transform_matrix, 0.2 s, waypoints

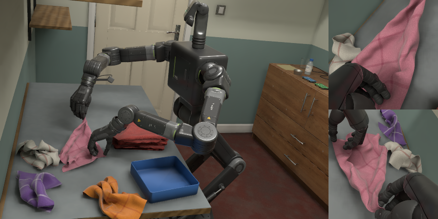R 546 -14 81, 0 0 -100, 65 76 0, 0, tips 17 47 123, 23 59 124, 4 49 127, -13 49 122, -27 50 110. L 522 195 16, 0 0 -100, -88 47 0, 21, tips 14 -26 126, 21 -62 125, 4 -62 125, -13 -63 121, -28 -64 109. Base. Camera 903 1395 784, -44 -81 -40, -90 42 13
right matrix: -0.758 0.652 -0.003 0.546 0.652 0.758 0.002 -0.014 0.003 0.000 -1.000 0.081; gripper: 0.000; thumb: 0.017 0.047 0.123; index: 0.023 0.059 0.124; middle: 0.004 0.049 0.127; ring: -0.013 0.049 0.122; little: -0.027 0.050 0.110
left matrix: -0.469 -0.883 0.001 0.522 -0.883 0.469 -0.001 0.195 0.000 -0.001 -1.000 0.016; gripper: 0.021; thumb: 0.014 -0.026 0.126; index: 0.021 -0.062 0.125; middle: 0.004 -0.062 0.125; ring: -0.013 -0.063 0.121; little: -0.028 -0.064 0.109
base: 0.000 0.000 0.000

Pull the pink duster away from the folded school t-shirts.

right matrix: -0.759 0.651 -0.003 0.546 0.651 0.759 0.002 -0.014 0.004 -0.001 -1.000 0.081; thumb: 0.020 0.082 0.102; index: 0.020 0.043 0.118; middle: 0.005 0.036 0.119
left matrix: -0.470 -0.883 -0.002 0.525 -0.883 0.470 0.001 0.194 0.000 0.002 -1.000 0.012; gripper: 0.014; thumb: 0.015 -0.029 0.124; index: 0.021 -0.058 0.125; middle: 0.004 -0.057 0.125; ring: -0.013 -0.058 0.121; little: -0.028 -0.058 0.109
